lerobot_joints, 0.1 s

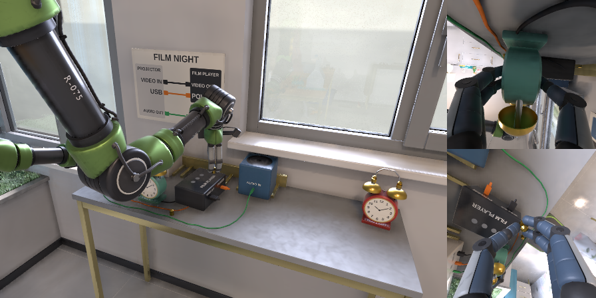R joints 1 15 92 27 -79 135, 601 -182 166, -1 -2 -100, -70 -71 2, 2, tips 0 -10 145, 12 10 147, -12 8 146. L joints 5 0 71 83 -40 157, 537 63 66, 16 -90 -41, 99 17 0, 44, tips 0 30 144, 12 -31 146, -12 -31 146. Torso joints 696. Base. Camera -94 -657 578, 78 49 -38, 54 -84 2
{"right_j1.pos": 0.7, "right_j2.pos": 15.2, "right_j3.pos": 92.0, "right_j4.pos": 26.9, "right_j5.pos": -79.2, "right_j6.pos": 135.2, "right_grip.pos": 1, "right_thumb_x.pos": 0.0, "right_thumb_y.pos": -9.6, "right_thumb_z.pos": 145.1, "right_index_x.pos": 11.5, "right_index_y.pos": 10.3, "right_index_z.pos": 147.0, "right_middle_x.pos": -11.5, "right_middle_y.pos": 8.0, "right_middle_z.pos": 146.5, "left_j1.pos": 4.9, "left_j2.pos": 0.4, "left_j3.pos": 71.0, "left_j4.pos": 83.1, "left_j5.pos": -40.1, "left_j6.pos": 156.6, "left_grip.pos": 35, "left_thumb_x.pos": 0.0, "left_thumb_y.pos": 29.9, "left_thumb_z.pos": 144.3, "left_index_x.pos": 11.5, "left_index_y.pos": -30.8, "left_index_z.pos": 146.2, "left_middle_x.pos": -11.5, "left_middle_y.pos": -30.7, "left_middle_z.pos": 146.1, "t1.pos": 696.3, "forward.pos": 0.0, "left.pos": 0.0, "turn_left.pos": 0.0}

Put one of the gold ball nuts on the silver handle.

{"right_j1.pos": -7.3, "right_j2.pos": 15.8, "right_j3.pos": 95.3, "right_j4.pos": 27.3, "right_j5.pos": -84.3, "right_j6.pos": 136.2, "right_grip.pos": 0, "right_thumb_x.pos": 0.0, "right_thumb_y.pos": -3.9, "right_thumb_z.pos": 142.9, "right_index_x.pos": 11.5, "right_index_y.pos": 2.9, "right_index_z.pos": 144.0, "right_middle_x.pos": -11.5, "right_middle_y.pos": 5.4, "right_middle_z.pos": 145.6, "left_j1.pos": 4.8, "left_j2.pos": 0.5, "left_j3.pos": 70.3, "left_j4.pos": 83.5, "left_j5.pos": -39.6, "left_j6.pos": 155.7, "left_grip.pos": 23, "left_thumb_x.pos": 0.0, "left_thumb_y.pos": 3.1, "left_thumb_z.pos": 135.3, "left_index_x.pos": 11.5, "left_index_y.pos": -8.5, "left_index_z.pos": 140.5, "left_middle_x.pos": -11.5, "left_middle_y.pos": -7.7, "left_middle_z.pos": 140.1, "t1.pos": 695.9, "forward.pos": 0.0, "left.pos": -0.1, "turn_left.pos": 0.0}
